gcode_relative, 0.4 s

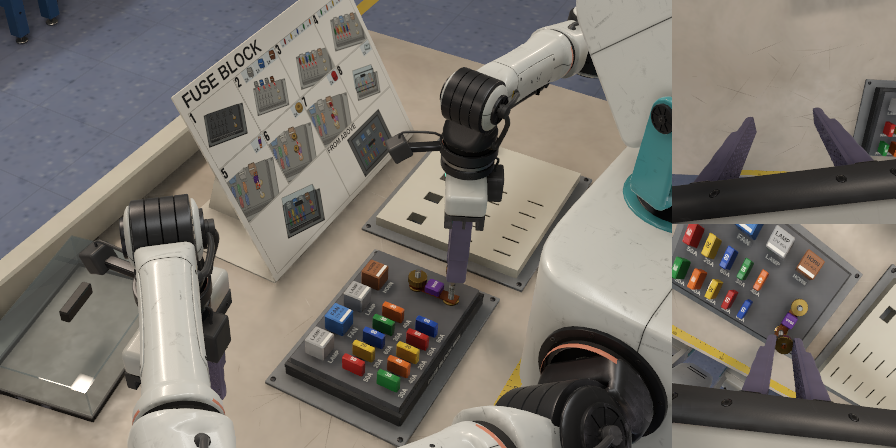R 339 -89 77, 0 -1 -100, 53 -85 1, 23. L 391 335 146, 0 0 -100, 32 -95 0, 80. Base. Camera -100 726 953, 46 -59 -66, -79 -62 0

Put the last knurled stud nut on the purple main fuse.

T1 G91 G1 X-0.1 Y5.3 Z-0.6 A0.0 B0.0 C0.0 S0.0
